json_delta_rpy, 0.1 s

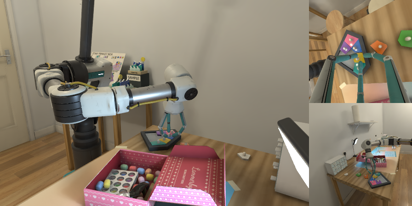R 523 96 57, -31 26 -92, 69 -60 -40, 21, tips 0 -17 200, 15 8 199, -15 8 199. Camera 1061 -609 462, -63 72 -29, 75 66 -1

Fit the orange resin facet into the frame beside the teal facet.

{"arm": {"position": {"x": 7.1, "y": 1.6, "z": 0.3}, "rotation": {"roll": 1.0, "pitch": 0.3, "yaw": -10.8}}}
